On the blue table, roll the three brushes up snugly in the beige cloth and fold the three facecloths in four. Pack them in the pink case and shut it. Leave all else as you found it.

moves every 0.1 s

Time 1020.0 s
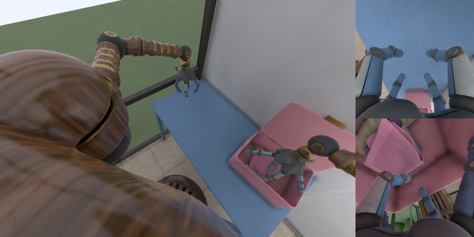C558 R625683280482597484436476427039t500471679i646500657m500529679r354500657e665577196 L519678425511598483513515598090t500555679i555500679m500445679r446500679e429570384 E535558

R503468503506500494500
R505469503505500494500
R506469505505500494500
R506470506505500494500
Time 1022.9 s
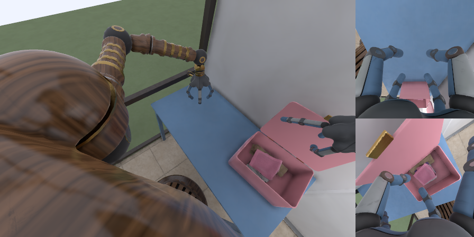C558 R644620298523595520435530431039t500471679i646500657m500529679r354500657e663538186 L540672404513598482511516598090t500555679i555500679m500445679r446500679e438565386 E535558

R504482503502501498500 L526490472e521502503
R505481503503501498500 L526490472499499499500e522500503
R505481503 L525491472e520501502
R504481504502502499500 L526490472e522500502
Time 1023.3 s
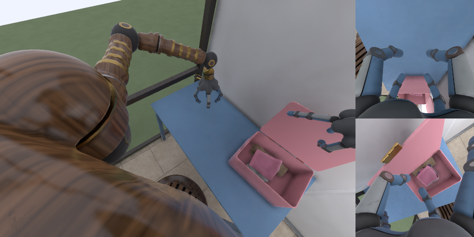C558 R646612300526594523434535433039t500471679i646500657m500529679r354500657e662535185 L553669390513597482510517598090t500555679i555500679m500445679r446500679e446564387 E535558

R504482504502502498500 L525491473e525500502
R504486504502501498500 L525494472499500499500e523504501
R505487504 L526495471e523506500
R505491504501501499500 L525498470e527505500
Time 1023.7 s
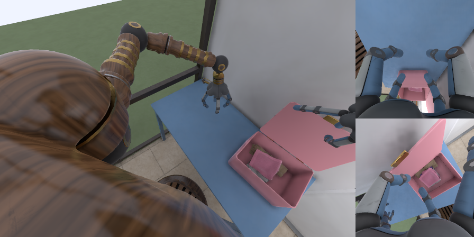C558 R649606302528593525433538436039t500471679i646500657m500529679r354500657e662532185 L565667378514597481510517598090t500555679i555500679m500445679r446500679e455564388 E535558

R505493505502501499500 L525500470500499499500e529506499
R505492505 L525499471e527506499
R504491505501500499500 L524498471e528504498
R504492504501501499500 L523499470e529507497
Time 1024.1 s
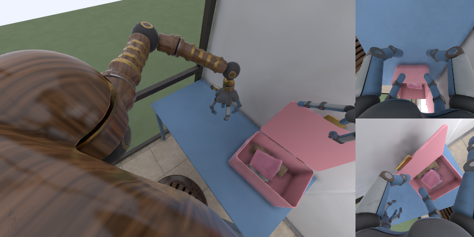C558 R652602305529592526433539437039t500471679i646500657m500529679r354500657e661531186 L576666365515597481509517598090t500555679i555500679m500445679r446500679e467563388 E535558

R505490505 L525497472e530504496
R504493505501500499500 L524500471e530508495
R504492505502500499500 L525499471499499499500e531506494
R504491505502501499500 L525499471
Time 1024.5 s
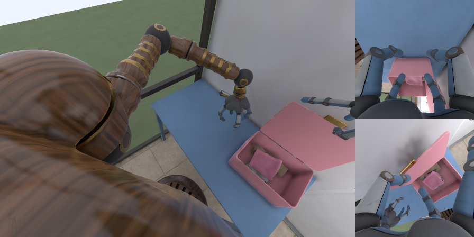C558 R654600307530591528433541438039t500471679i646500657m500529679r354500657e661530187 L588666352515597481509518598090t500555679i555500679m500445679r446500679e480564385 E535558

R504491505501501499500 L524498471
R504492506501501498500 L524498471
R504492505 L524499471e531505490
R504492505501500499500 L524499471500499499500e531504489
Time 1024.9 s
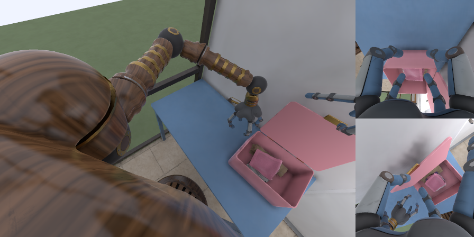C558 R657597310532590529433543440039t500471679i646500657m500529679r354500657e661529188 L599667339515597481508518598090t500555679i555500679m500445679r446500679e493565382 E535558

R504491505501500499500 L524498471e530507488
R504491505502501499500 L524499470e532507486
R504492504 L523499472e529507486
R502494502 L513498483e518505491
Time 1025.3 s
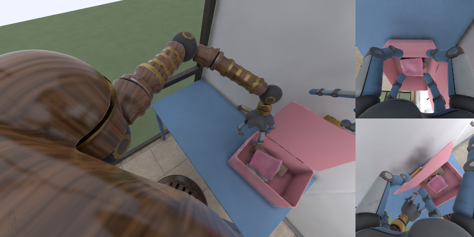C558 R660594312533589530433545441039t500471679i646500657m500529679r354500657e661529189 L610667327516597481507518598090t500555679i555500679m500445679r446500679e506567376 E535558

hold
L498498501
hold
R498498500 L498498500
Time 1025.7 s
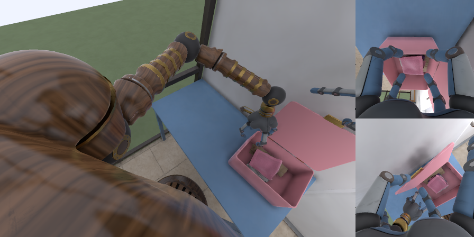C558 R660593312533589530433545441039t500471679i646500657m500529679r354500657e661528189 L611667325516597481508518598090t500555679i555500679m500445679r446500679e507566376 E535558

hold
L498498500
L498498501
hold
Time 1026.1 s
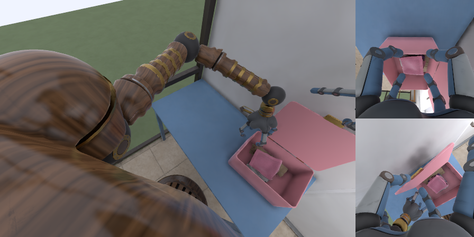C558 R660593312533589530433545441039t500471679i646500657m500529679r354500657e661528189 L611667326516597481508518598090t500555679i555500679m500445679r446500679e506566376 E535558

hold
L498499500
hold
R501498493500501500500 L500493499501500499500t500494500i494500500m500506500r506500500
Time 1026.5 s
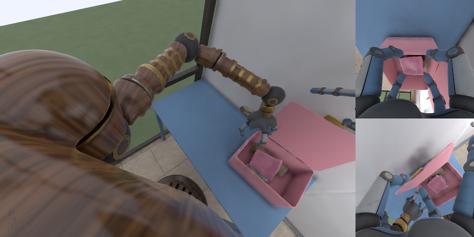C558 R660593312533589530433545441039t500471679i646500657m500529679r354500657e661528189 L611667326516597481508518598090t500555679i555500679m500445679r446500679e506567376 E535558

R507498480500504502500 L502483497502500499500t500488500i489500500m500511500r511500500
R512498470500506504500 L504476495502500499500t500487500i488500500m500512500r512500500
R513498467500506504500 L504475494502500499500t500487500i488500500m500512500r512500500e507486497
R512498468500506504500 L505474495503499499500t500498499i497500499m500503499r503500499
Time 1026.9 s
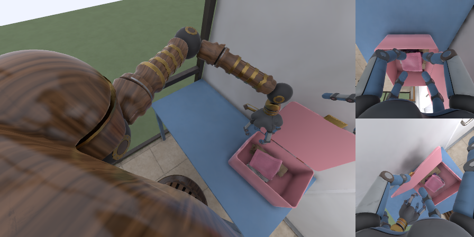C558 R665593301532591528427542446039t500471679i646500657m500529679r354500657e659530178 L613659325518597484508515599062t500540679i542500679m500458679r458500679e508561376 E535558

R511498470500506504500 L505475496503499499500t500493498i490500497m500510497r510500497
R512498470499506504500 L504475497502500499500t500496500i495500500m500504500r505500500
R512498470499506504500 L504476497502500500500i497500501r503500501
R512498470499506504500 L505475496503500499500t500501500i501500500m500500501r499500500e508487495
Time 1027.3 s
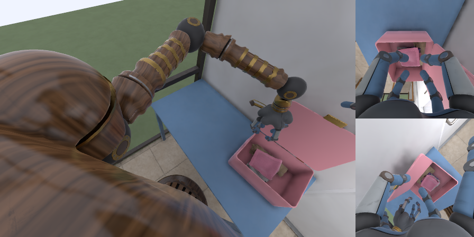C558 R671593288528593525420537453039t500471679i646500657m500529679r354500657e655532166 L616648323519597488507511599051t500535679i536500679m500464678r464500678e510554374 E535558

R512498469500506504500 L505475495503500499500t500494498i491500497m500509497r509500497e509485494
R511499469500506504500 L507474495503500499500t500500501i499500500m500502500r501500500e510486493
R510503470499507504500 L511472494503499500500t500501501e514486490
R509505471498507504500 L515470494503499500500i503500502m500497502e517487488
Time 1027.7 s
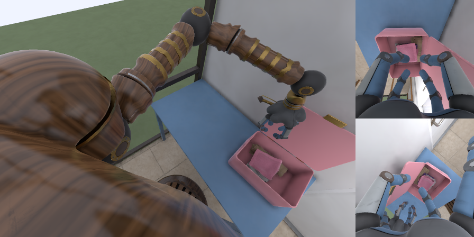C558 R676595274524594522413531461039t500471679i646500657m500529679r354500657e650534155 L620637322520598493506506600047t500534679i533500678m500467678r467500678e513546372 E535558

R508506471498507504500 L517471494504500500500e519487486
R507506471498507505500 L517471494504500499500e519486485
R507507470498507505500 L516470493504500499500e518487485
R507507470498507504500 L516469494504499499500e518487484
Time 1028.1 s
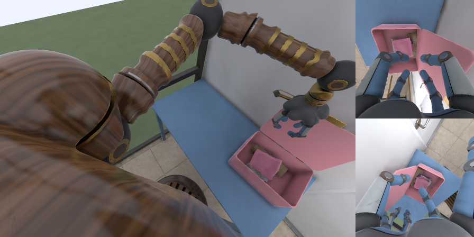C558 R680599261519597517408524470039t500471679i646500657m500529679r354500657e646537146 L628625319521598498506501600050t500535679i535500679m500466679r466500678e520539366 E535558

R507506471498507504500 L515470493504499500500e518488483
R507506471498507504500 L516470493504500499500e519488482
R508506470498507504500 L517471494504500499500e518489482
R507509472498507504500 L518473495504500500500e519490480
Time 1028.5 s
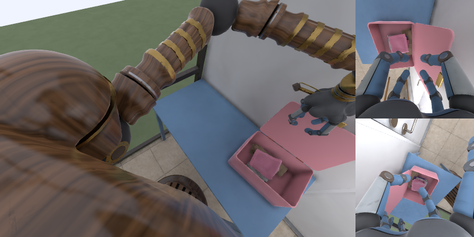C558 R684602248515598513404517480039t500471679i646500657m500529679r354500657e641539139 L636613317521598504506495600050t500535679i535500679m500466679r466500678e527532359 E535558

R506515476498507504500 L521477496504499500500
R506520478498507504500 L524481498504499500500
R506523480498507503500 L526484498504500500500
R506525481498507503500 L526485499504500500500
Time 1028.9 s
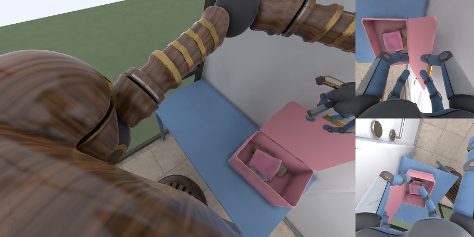C558 R687612238510599509401511490039t500471679i646500657m500529679r354500657e639543135 L647604316520598510505489599050t500535679i535500679m500466679r466500678e536529349 E535558

R505524481498507503500 L526484499504499500500e525500470
R505524482498507504500 L526488500503499500500
R505526485499506506500 L524495502503500500500
R505528487500506508500 L523503506503500500500
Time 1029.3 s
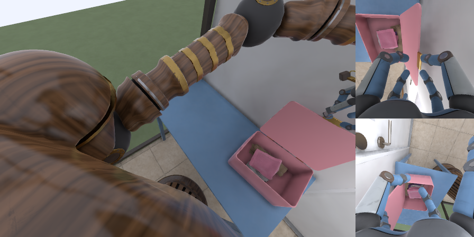C558 R690624230503600506400503500039t500471679i646500657m500529679r354500657e638549134 L659600316518597514505485599050t500535679i535500679m500466679r466500678e545530338 E535558

R505529489500505508500 L523505507502500500500
R504522491500504506500 L517504505502500500500
R500509496500502503500 L506502502
hold
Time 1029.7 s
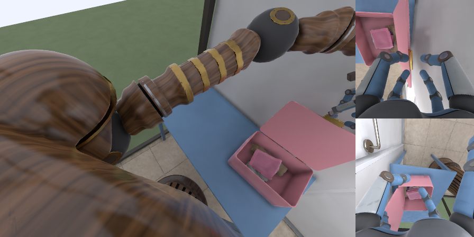C558 R691634227494600507400493506039t500471679i646500657m500529679r354500657e638555134 L666603319517597516505483598050t500535679i535500679m500466679r466500678e550535330 E535558

L496496501
hold
hold
hold
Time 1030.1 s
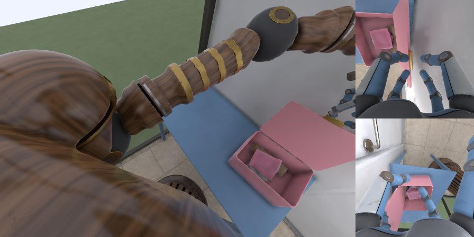C558 R692634227494600507400494506039t500471679i646500657m500529679r354500657e639555134 L667602319518597516505483598050t500535679i535500679m500466679r466500678e551534330 E535558

hold
R499498500 L498499499
hold
hold
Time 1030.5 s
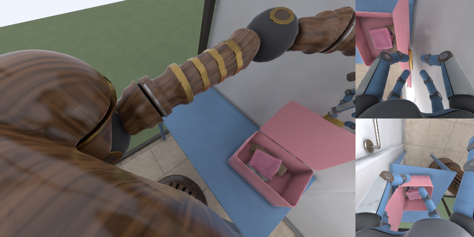C558 R692634227494600507400494506039t500471679i646500657m500529679r354500657e639555134 L667603319518597516505482598050t500535679i535500679m500466679r466500678e551534330 E535558

hold
hold
L498505499
L497513498
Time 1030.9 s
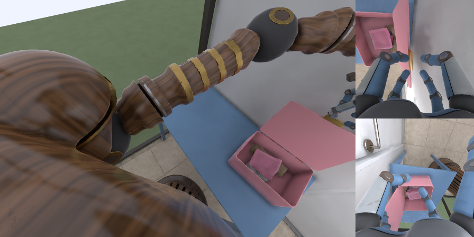C558 R692634227494600507400494506039t500471679i646500657m500529679r354500657e639555134 L667604319518597516505482598050t500535679i535500679m500466679r466500678e551535330 E535558

L496516499e504510498
L496515499e504508497
L496514498
L495513496
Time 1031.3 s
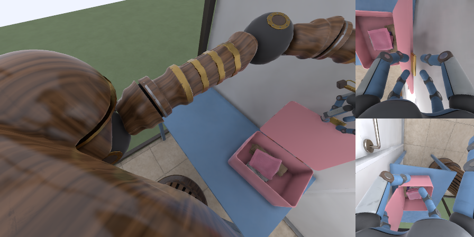C558 R692634227494600507400494506039t500471679i646500657m500529679r354500657e639555134 L666612318518597517505482598050t500535679i535500679m500466679r466500678e551537332 E535558

L492508494
L489502492501500499500
L487498490501500498500
L485497489501500498500
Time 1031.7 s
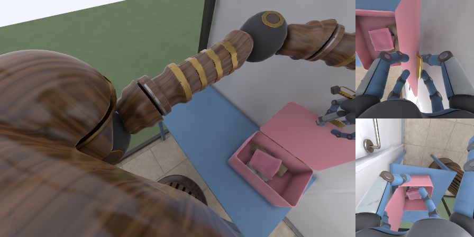C558 R692634227494600507400494506039t500471679i646500657m500529679r354500657e639555134 L663614315519597518504481598050t500535679i535500679m500466679r466500678e548537335 E535558

L485497488502500498500
L485497488e497495502
L485498488501500499500e497495502
L486498488501500498500e498497502
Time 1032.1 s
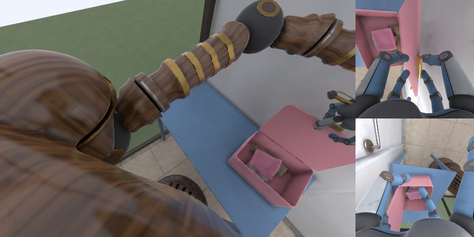C558 R692634227494600507400494506039t500471679i646500657m500529679r354500657e639555134 L657614310522595520504479598050t500535679i535500679m500466679r465500678e546533338 E535558

L486499489501500498500e498498502
L485500489501500499500
L485500488501500499500
L486501488502500498500
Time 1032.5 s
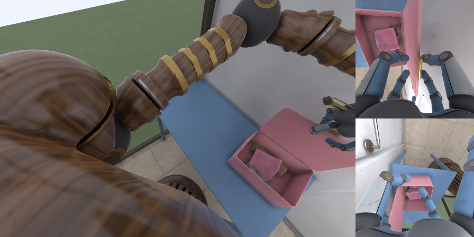C558 R692634227494600507400494506039t500471679i646500657m500529679r354500657e639555134 L652614306524595522503477597050t500535679i535500679m500466679r465500678e543530340 E535558

L486501489
L485502489501500499500
L486502489501500498500e501499499
L487502489501500498500e501498498
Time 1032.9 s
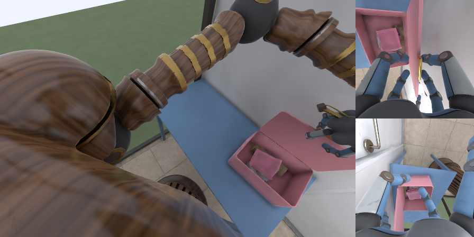C558 R692634227494600507400494506039t500471679i646500657m500529679r354500657e639555134 L646616301527593524502474597050t500535679i535500679m500466679r465500678e542528342 E535558

L491500493
hold
L498498500
hold
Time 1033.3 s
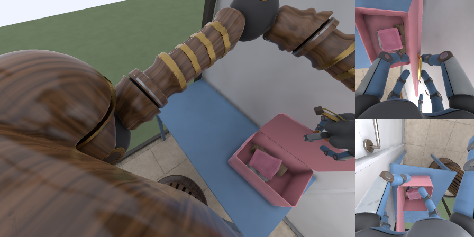C558 R692634227494600507400494506039t500471679i646500657m500529679r354500657e639555134 L644617299528593525502474596050t500535679i535500679m500466679r465500678e541528342 E535558

hold
hold
L498497500
L497497500
hold
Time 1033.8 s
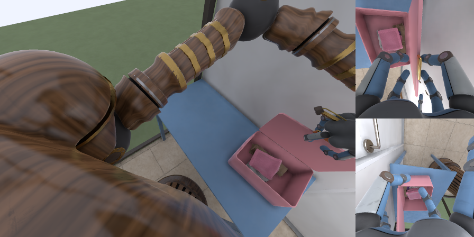C558 R692634227494600507400494506039t500471679i646500657m500529679r354500657e639555134 L644616299528593525502474596050t500535679i535500679m500466679r465500678e541527342 E535558

L498498500
hold
hold
L489502492502500499500
L481506485503500498500
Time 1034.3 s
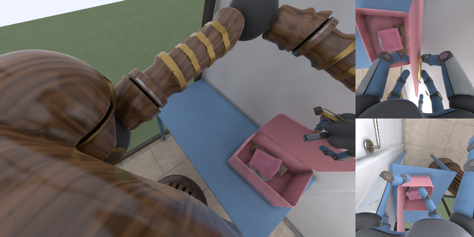C558 R692634227494600507400494506039t500471679i646500657m500529679r354500657e639555134 L642617298528592526502473596050t500535679i535500679m500466679r465500678e541527342 E535558

L478509482503500497500e502499497
L478510482503500496500e503499496
L479511482503500496500e505501494
L480512483503500497500e506503493
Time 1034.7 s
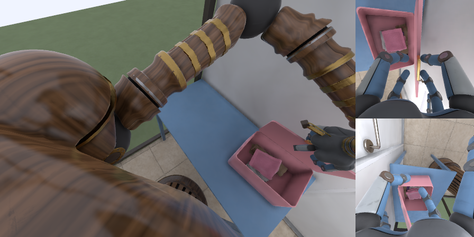C558 R692634227494600507400494506039t500471679i646500657m500529679r354500657e639555134 L634622290534589530500468595050t500535679i535500679m500466679r465500678e541525341 E535558

L481513484503500497500e507505493
L481514485503500497500e508507493
L481515485503500496500e510508490
L481516485503500496500
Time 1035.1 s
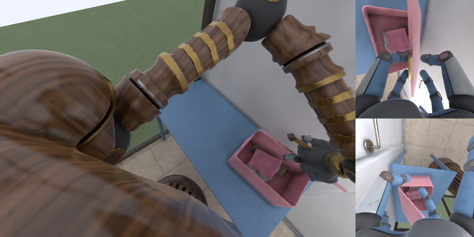C558 R692634227494600507400494506039t500471679i646500657m500529679r354500657e639555135 L626629284539586534498464593050t500535679i535500679m500465679r465500678e544526338 E535558

L482517485503500496500
L483518486504500497500
L484520487504500497500
L485520488503500496500e513515486
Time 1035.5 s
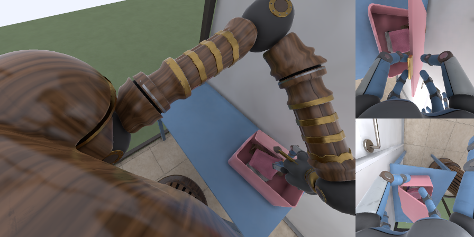C558 R692634227494600507400494506039t500471679i646500657m500529679r354500657e639555135 L619638278543581539496459591050t500535679i535500679m500465679r465500678e548531334 E535558

L486521488503500496500e514516483
L486522489504500496500
L487522490503500496500
L488523491503500497500
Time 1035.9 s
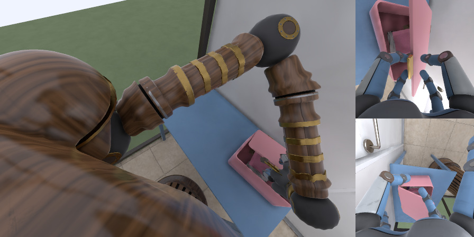C558 R692634227494600507400494506039t500471679i646500657m500529679r354500657e639555135 L615647274548577542494455589050t500535679i535500679m500465679r465500678e553538328 E535558

L490524493503500497500e512522484
L491523493502500497500e511521484
L492521494502500498500
L493519495502500498500
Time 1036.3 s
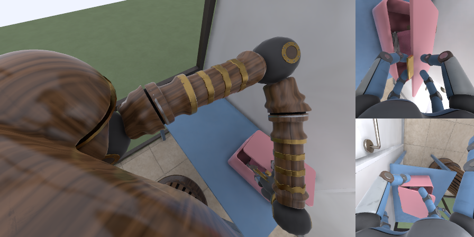C558 R692634227494600507400494506039t500471679i646500657m500529679r354500657e639555135 L611659271551573546492452587050t500535679i535500679m500465679r465500678e558547322 E535558

L494517495502500498500
L494516496502500498500
L494514496502500498500
L494513496501500498500e505513489
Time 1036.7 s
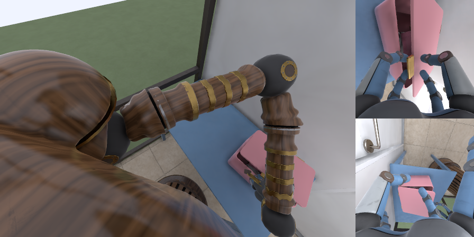C558 R692634227494600507400494506039t500471679i646500657m500529679r354500657e639555135 L609667269553570548490449586050t500535679i535500679m500465679r465500678e560554318 E535558

L495512497501500498500
L496511498501500498500
L496510498501500499500
L497509499501500499500
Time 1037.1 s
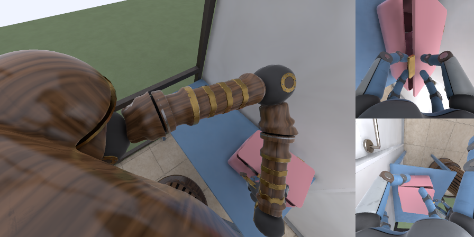C558 R692634227494600507400494506039t500471679i646500657m500529679r354500657e639555135 L608672268555568549489448585050t500535679i535500679m500465679r465500678e561559315 E535558

L498509499501500499500
L498508499501500499500
L497507499501500499500
L498506499501500499500
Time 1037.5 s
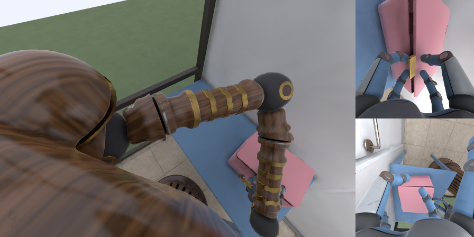C558 R692634227494600507400494506039t500471679i646500657m500529679r354500657e639555135 L607677268556566550488447584050t500535679i535500679m500465679r465500678e562563313 E535558

L498505499
L498505500501500499500
L498505500
L498505500500500499500e502505493
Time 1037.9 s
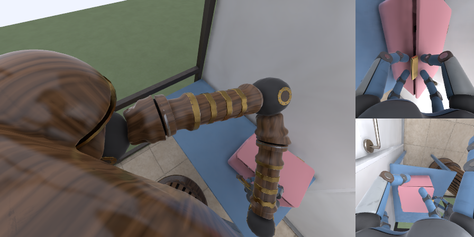C558 R692634227494600507400494506039t500471679i646500657m500529679r354500657e639555135 L607680267556565551487446583050t500535679i535500679m500465679r465501678e562566311 E535558

L499503500e501505496
L499501500e500505499
Lr502497501e500504499
hold
Lr502496501
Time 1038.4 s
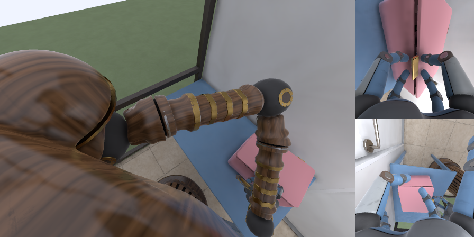C558 R692634227494600507400494506039t500471679i646500657m500529679r354500657e640555135 L608680267557564551487446583050t500535679i535500679m500465679r464502679e563566310 E535558

L499503501r502496500
L499505501r503495500
L499506501r503495499
L499507501r503494499
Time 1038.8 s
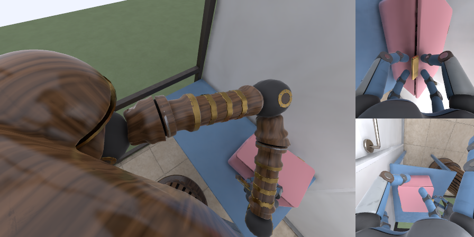C558 R692634227494600507400494506039t500471679i646500657m500529679r354500657e640555135 L608681268558564551486446583050t500535679i535500679m500465679r464502680e563567310 E535558

L499507501
L499506501r504493499
L499505501r504493499
L499505501r505492499
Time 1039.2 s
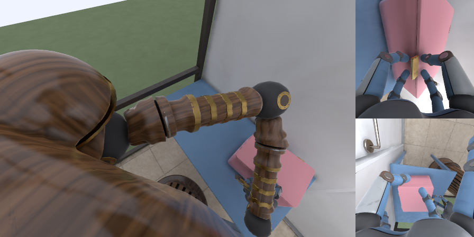C558 R692634227494600507400494506039t500471679i646500657m500529679r354500657e640555135 L608682268558564551486446583050t500535679i535500679m500465679r464502679e563568310 E535558

Lr505492498
Lt500499500
Lr505491498
Lr506491498
Lt500501500i503500500m500497500r503490499
L498501500t500507500i507500500m500493500r498490499
